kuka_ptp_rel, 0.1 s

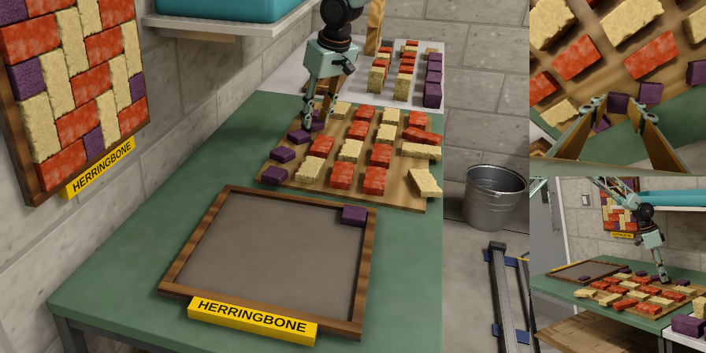R joints 24 46 88 -7 34 21, 879 -408 59, 17 -15 -97, 65 76 0, 51. Torso joints 29. Base. Camera 621 846 622, 27 -81 -52, -95 -32 1

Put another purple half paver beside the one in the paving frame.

PTP_REL {A1 -0.38, A2 -1.33, A3 0.79, A4 0.24, A5 0.42, A6 -0.84}
GRIP(40.3)
